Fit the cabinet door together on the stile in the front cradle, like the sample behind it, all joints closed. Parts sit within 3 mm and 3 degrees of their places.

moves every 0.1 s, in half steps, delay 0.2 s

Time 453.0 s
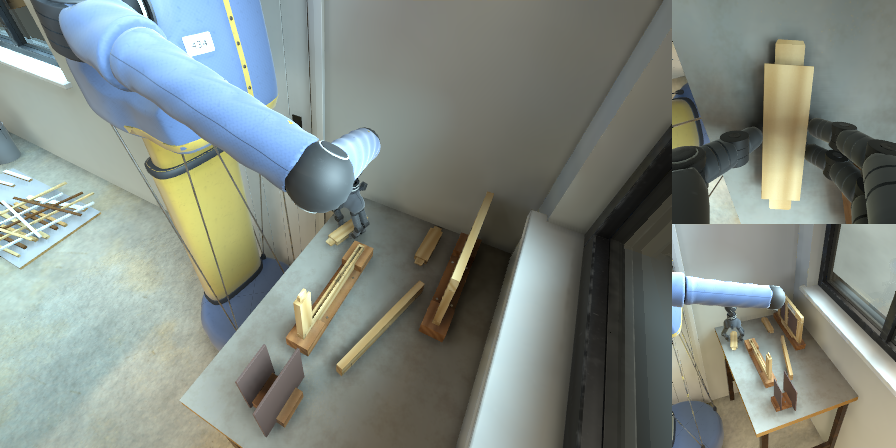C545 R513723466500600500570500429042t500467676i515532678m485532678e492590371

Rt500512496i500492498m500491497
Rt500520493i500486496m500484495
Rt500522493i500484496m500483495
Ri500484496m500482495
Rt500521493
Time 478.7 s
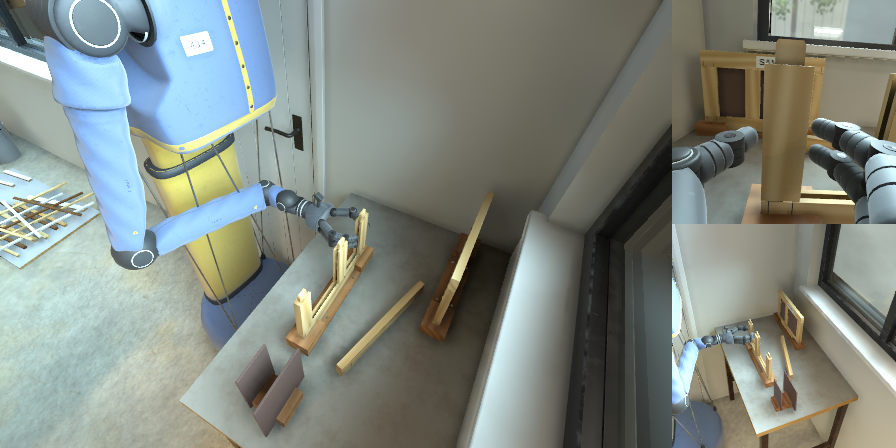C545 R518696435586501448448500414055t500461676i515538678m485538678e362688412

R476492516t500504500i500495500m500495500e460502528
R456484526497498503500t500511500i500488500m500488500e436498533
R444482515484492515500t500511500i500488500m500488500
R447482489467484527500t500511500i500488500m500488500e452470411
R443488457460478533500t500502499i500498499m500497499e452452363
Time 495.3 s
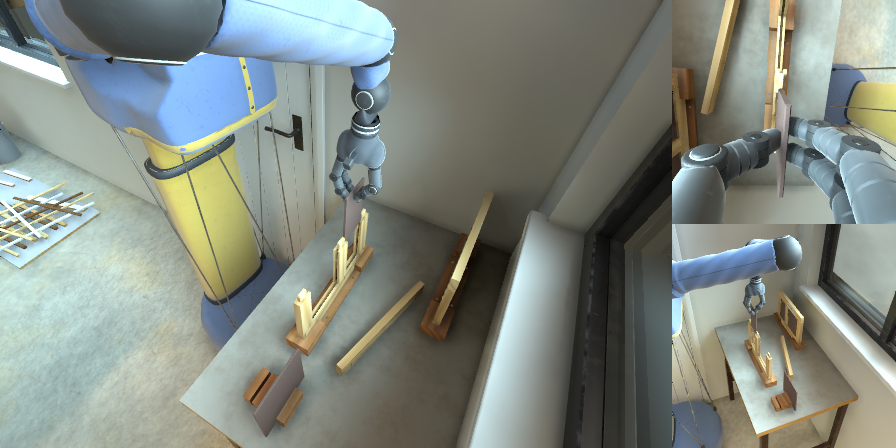C545 R512642418492600503413492548000t500487676i515510678m485510678e460514335

R500560503
R501574501e517554498
R500584503e520556501
R498584504
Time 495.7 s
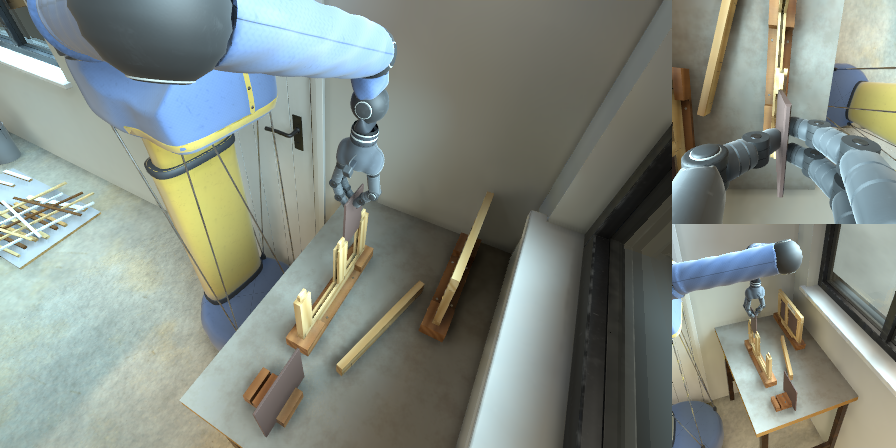C545 R512649418492600503413492548000t500487676i515510678m485510678e462519335

R498584504
R498580504
R498568504
R500548503
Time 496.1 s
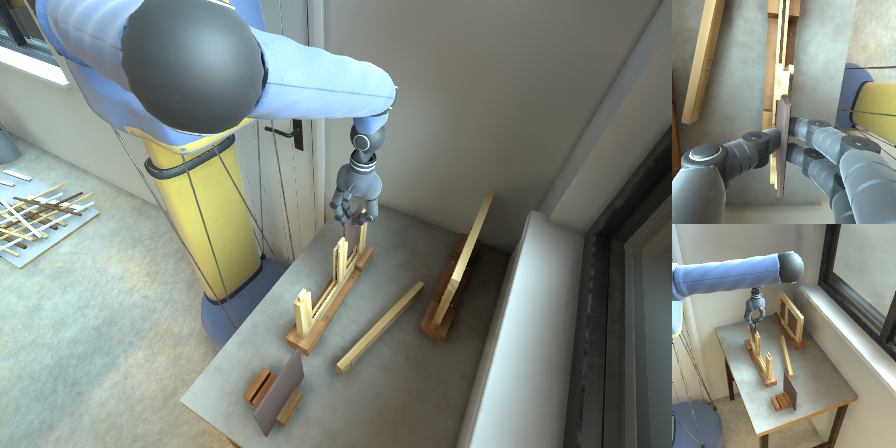C545 R512667418492600503413491548000t500487676i515510678m485510678e467532336

R500532503
R500518503
R500506503
hold
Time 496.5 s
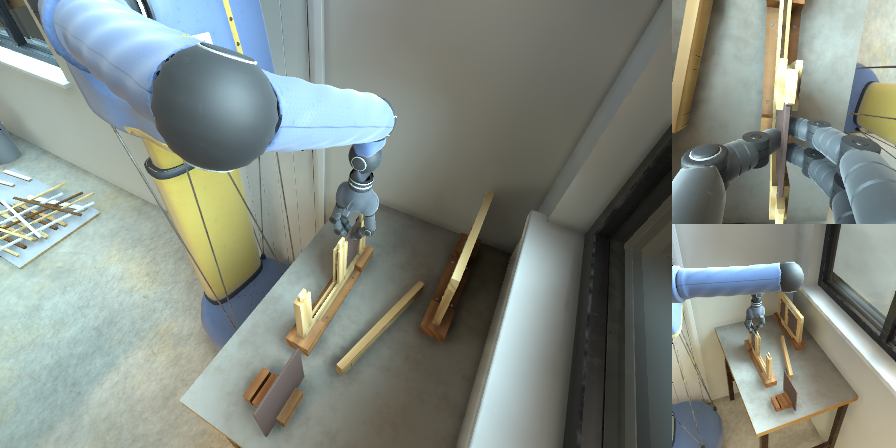C545 R512679418492600503413492548000t500487676i515510678m485510678e469541336

hold
hold
R500498503i500483492m500485494
R500498503
hold
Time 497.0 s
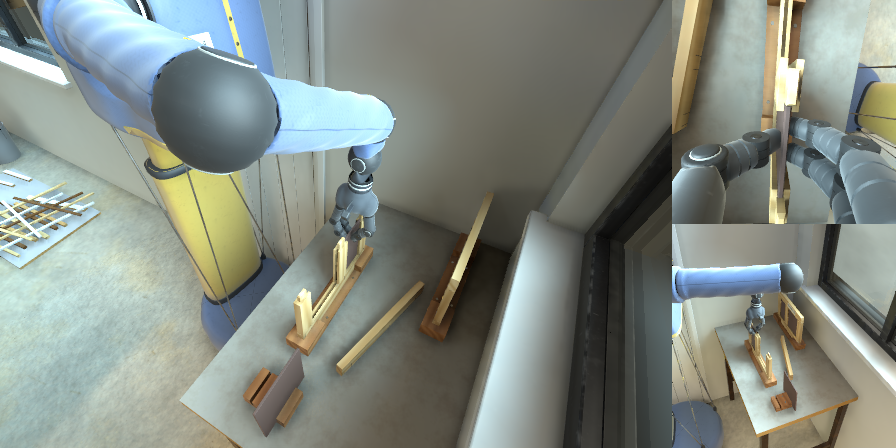C545 R512680418492600503413492548000t500488676i515510678m485510678e468542336

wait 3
R500498503
hold
Rt500514494i500488495m500489496
Rt500504499i500496499m500497499
Rt500499500i500501500m500501500
Rt500498500i500502500m500502500
Rt500497499i500503499m500503499
Rt500496500i500505500m500505500
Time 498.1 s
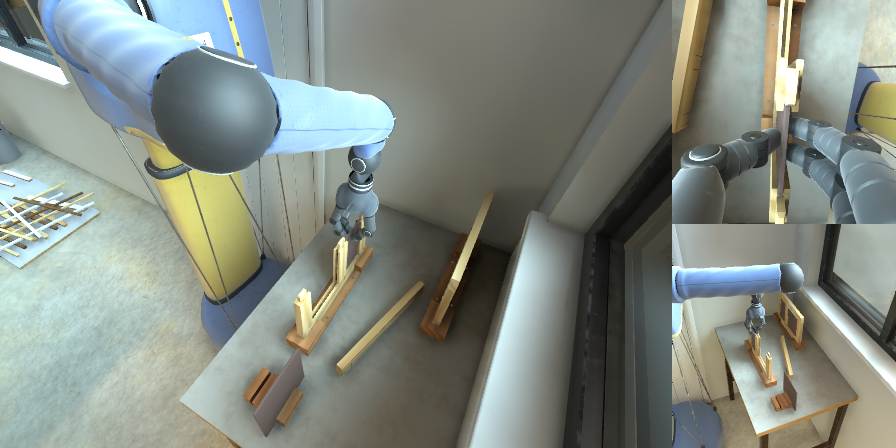C545 R512679418492600503413492548003t500486676i515512678m485511678e468541336

Rt500492500i500508500m500508500
Rt500495500i500506500
Rt500497500i500504500
hold
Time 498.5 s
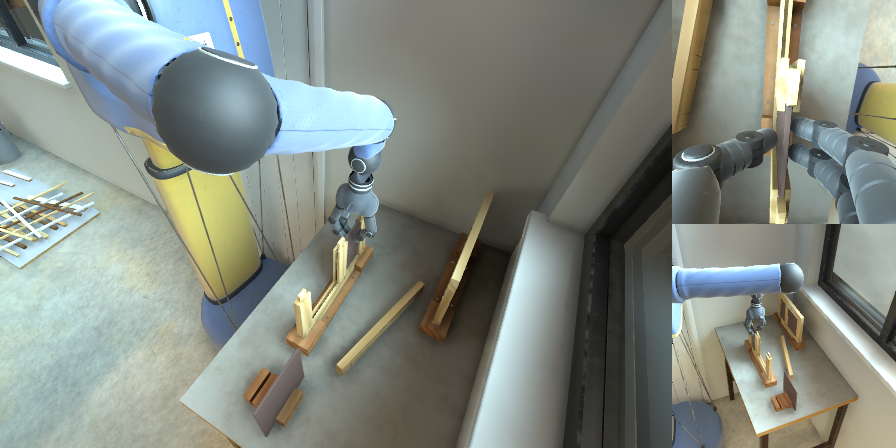C545 R512680418492600503413492548015t500480676i515518678m485517678e468542336

hold
hold
R503476503t500497501i500503500m500503500
R503450500
R496422487m500502500
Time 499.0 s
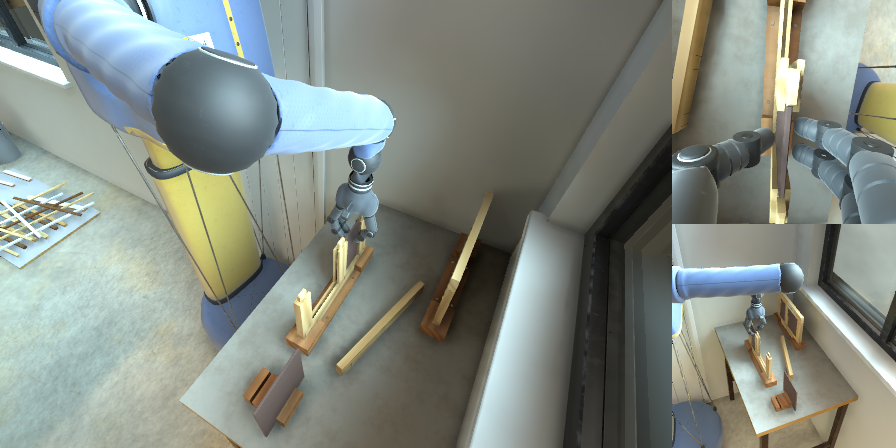C545 R512679418492600503413492548019t500478676i515520678m485520678e468541336

R486412470t500499500
R472422436500502500500e426442454
R455446408e404454441
R445472391500502500500e387472434
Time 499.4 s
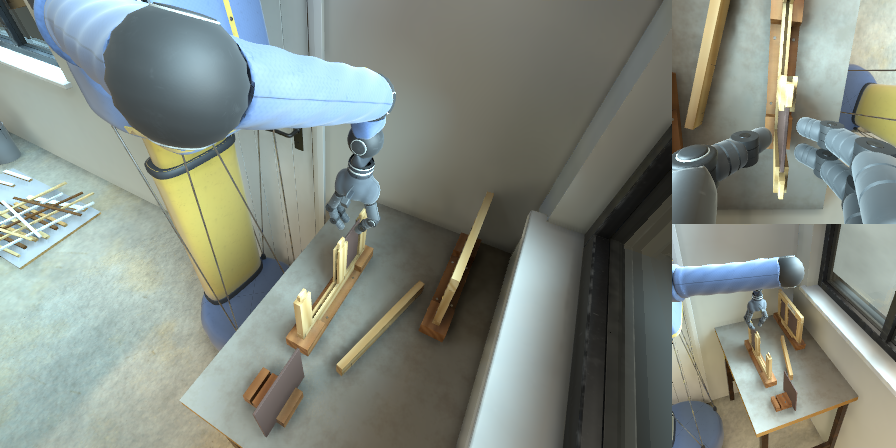C545 R511664413493600503413493548024t500476677i515523678m485522678e463532333

R441488386500502500500e383490436
R442498385499504499500e381502440
R441504384e381504445
R440512385499504499500e379510452
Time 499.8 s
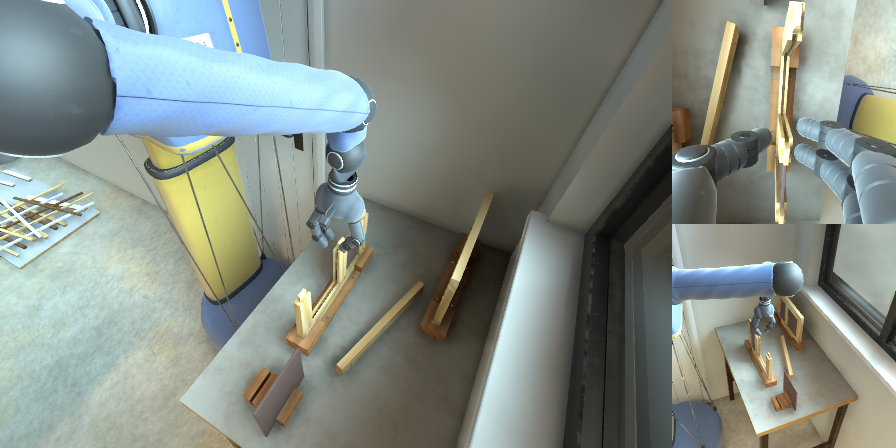C545 R498659386494600503414493550024t500476677i515523678m485522678e434524317

R441512384499504499500e375510456
R444514384499504499500e383514465
R445516382e388514471
R445518382497502500500e392518476
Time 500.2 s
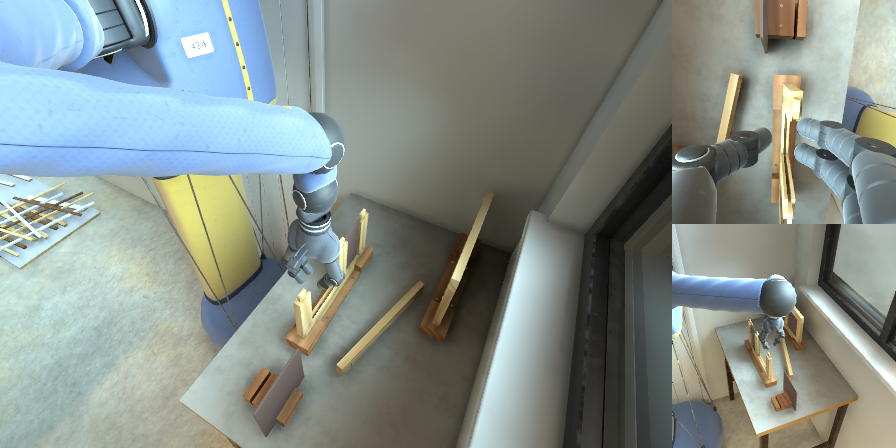C545 R487661365495600503415494552024t500476677i515523678m485522678e414526309

R445518382e398516482
R445520382e411518488
R451524385e411534488
R456530391e417552488
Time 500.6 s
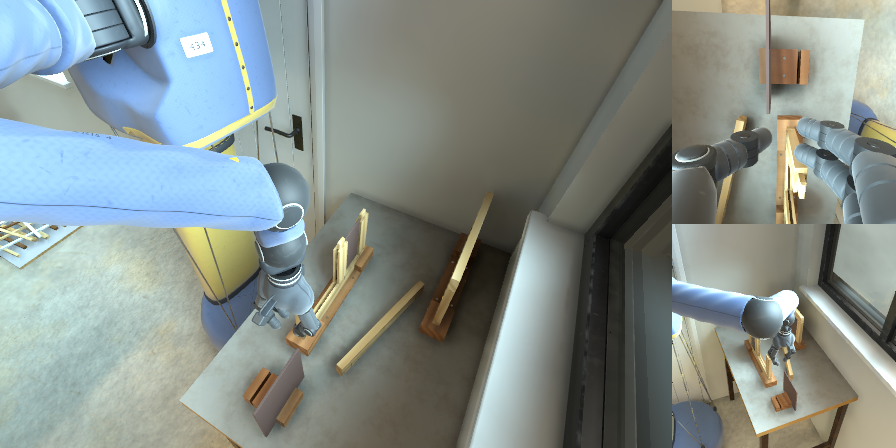C545 R475666339496600503416495553024t500476677i515523678m485522678e391528305

R461538403
R475544436
R489546470
R499528493
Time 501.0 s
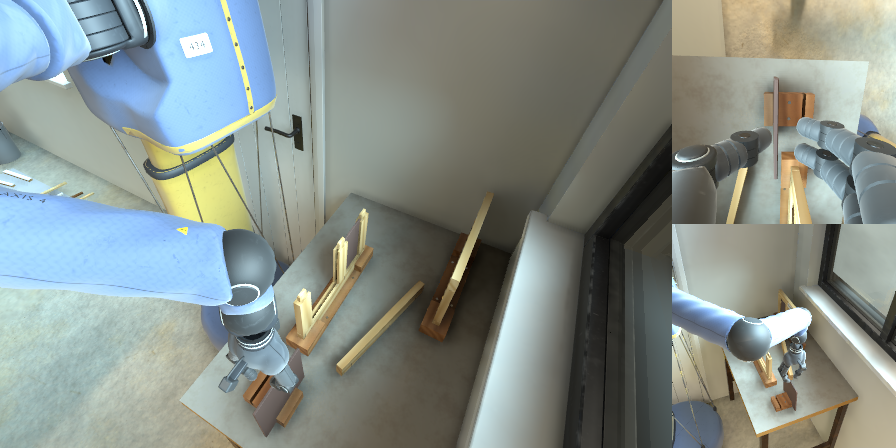C545 R466673317495600503416494553024t500476677i515523678m485522678e375536303

hold
hold
hold
hold
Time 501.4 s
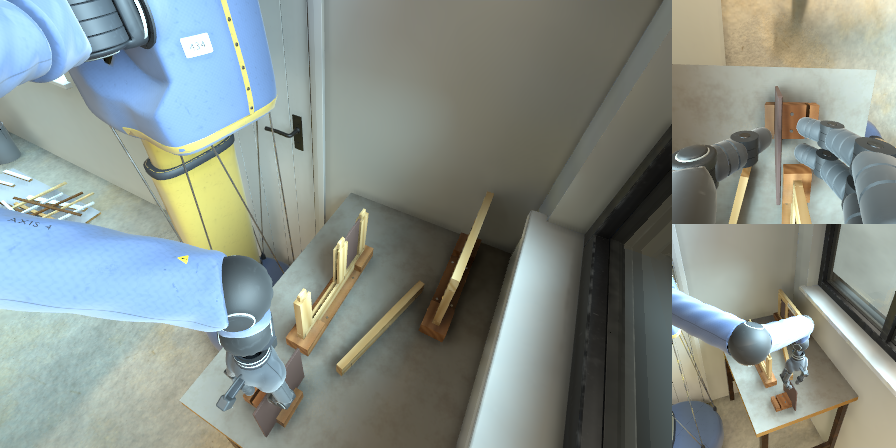C545 R465679314495600503416495553024t500476677i515523678m485522678e375540302

hold
hold
R501496504
R501496504
hold
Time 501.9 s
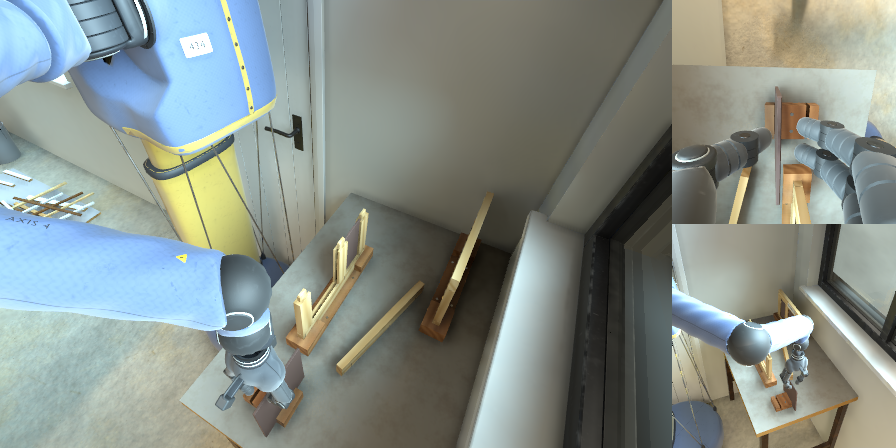C545 R465679314496600502416495553024t500476677i515523678m485522678e374540302

hold
R503498500501498501500
R503502497501494501500
R504512499
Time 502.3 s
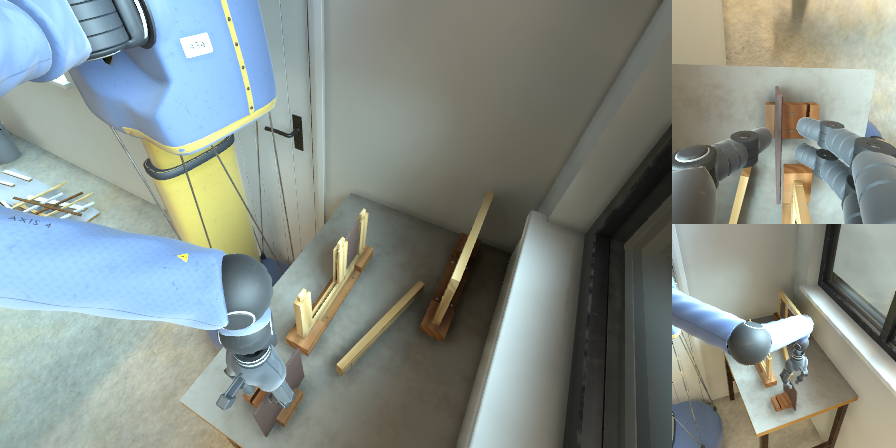C545 R465679314495600502415495553024t500476677i515523678m485522678e375540302

R503524500
R501534501500498500500e506532497
R499538501e504546499
R500530503500500500500e501540499
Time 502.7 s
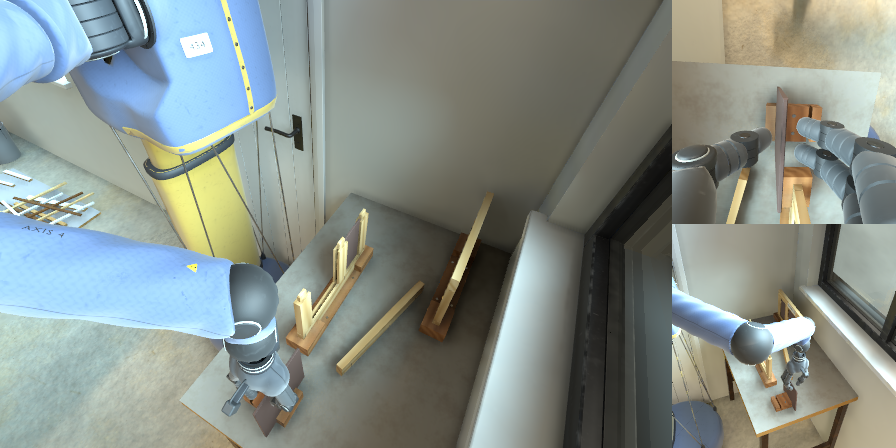C545 R466683313495600503414494551024t500476677i515523678m485522678e377541302

R500520503e501522499
R500506503e503508500
hold
hold
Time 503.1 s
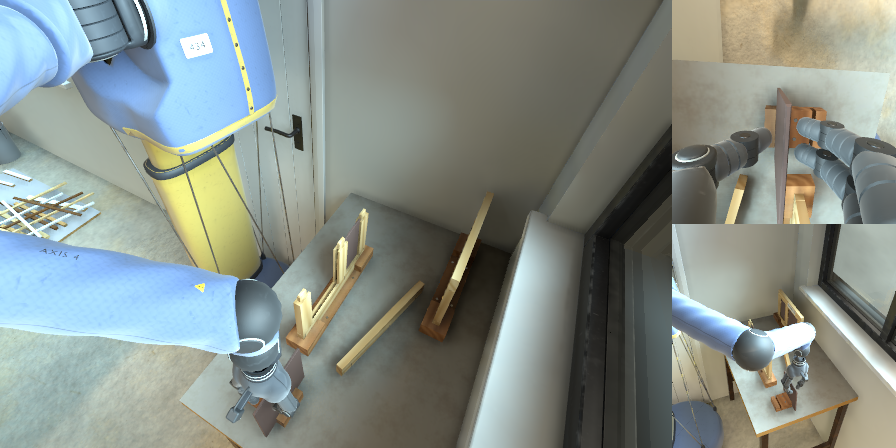C545 R466689313494600503414493551024t500476677i515523678m485522678e378548302

hold
Rt500505500i500496500m500496500
Ri500495500m500495500
Rt500505500m500495500
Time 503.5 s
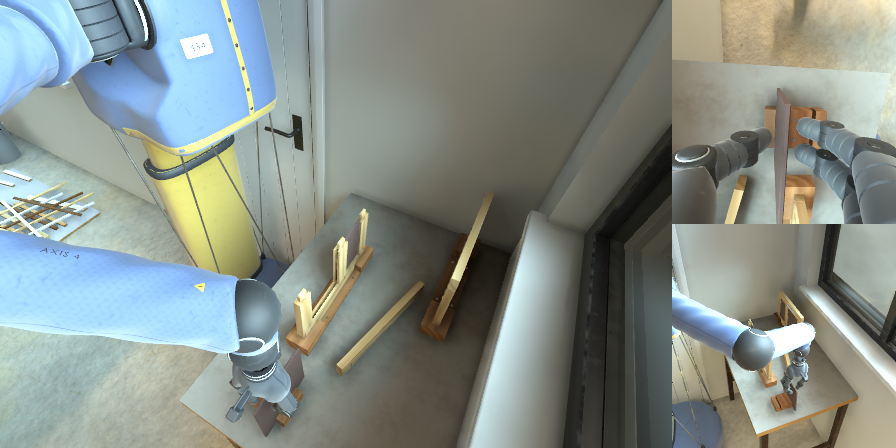C545 R466689313494600503414494551024t500476677i515523678m485522678e378548302

Rt500505500i500495500m500495500
Rt500505500i500495500m500495500
Rt500505500i500495500m500495500
Rt500505500i500495500m500495500
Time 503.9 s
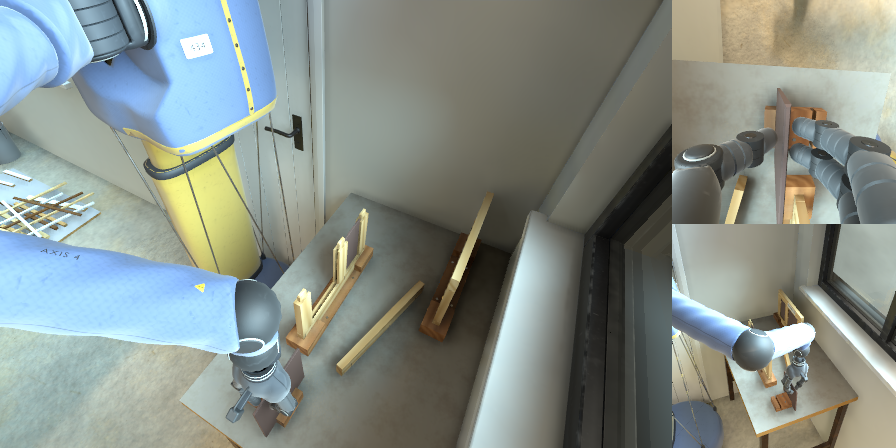C545 R466689313494600503414494551010t500483677i515516678m485516678e378548302

Rt500505500i500495500m500495500
Rt500501500i500495500m500494500
Rt500504498i500497499m500496498
Rt500512494i500492496m500491495
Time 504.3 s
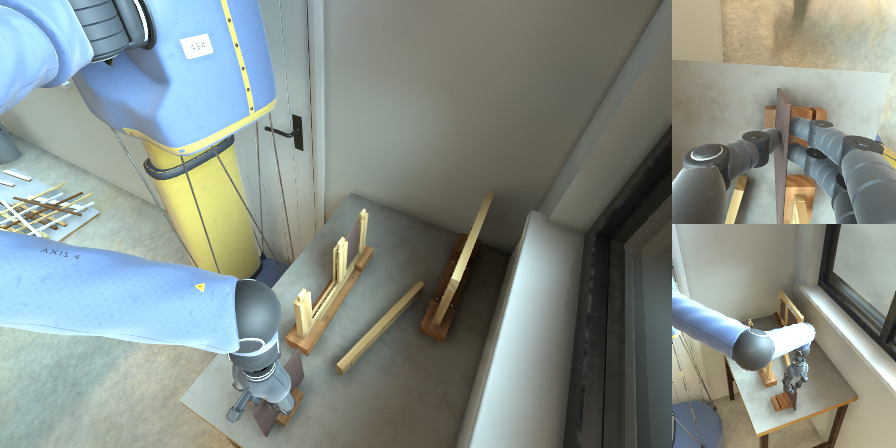C545 R466689313494600503414494551003t500487677i515512679m485512679e378548302

Rt500520490i500487494m500487493
Rt500522489i500485493m500485493
hold
Rt500520490
Rm500484493
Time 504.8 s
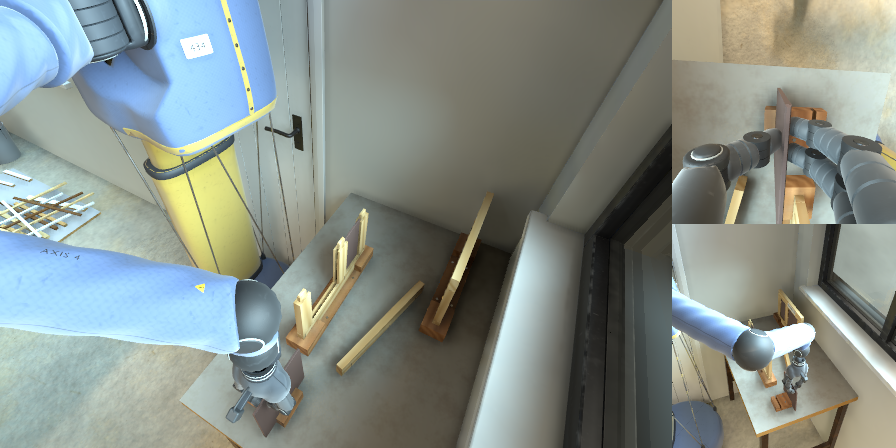C545 R466689313494600503414494551000t500488676i515511678m485511678e378548302

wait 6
R498476504
R498454504
R502428511
R507412526
